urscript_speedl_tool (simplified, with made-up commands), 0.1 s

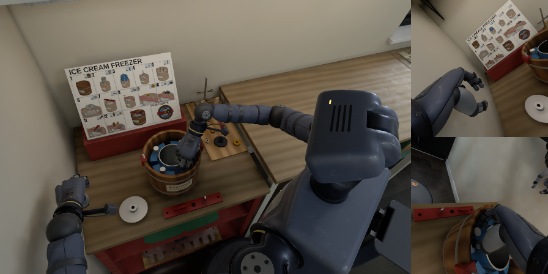R -12 902 583, -9 100 2, -43 -2 -90, 33, tips 15 22 124, 24 70 125, 6 70 125, -10 41 62, -21 39 57. L -322 767 371, -11 94 32, 31 34 -89, 32, tips 14 -24 124, 24 -70 125, 6 -71 125, -10 -40 66, -21 -39 60. Base. Camera 1063, 5 78 62, 100 -6 0

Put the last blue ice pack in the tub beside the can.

right: speedl(in_tool([0.000, 0.000, 0.000, 0.00, 0.00, 0.00]), a=5)
right: rq_move(169)
right: set_thumb([0.000, 0.000, 0.000])
right: set_index([0.000, 0.000, 0.000])
right: set_middle([0.000, 0.000, 0.000])
right: set_ring([0.000, 0.000, 0.000])
right: set_little([0.000, 0.000, 0.000])
left: speedl(in_tool([0.000, 0.000, 0.000, 0.00, 0.00, 0.00]), a=5)
left: rq_move(170)
left: set_thumb([0.000, 0.000, 0.000])
left: set_index([0.000, 0.000, 0.000])
left: set_middle([0.000, 0.000, 0.000])
left: set_ring([0.000, 0.000, 0.000])
left: set_little([0.000, 0.000, 0.000])
set_base([0.000, 0.000, 0.00])
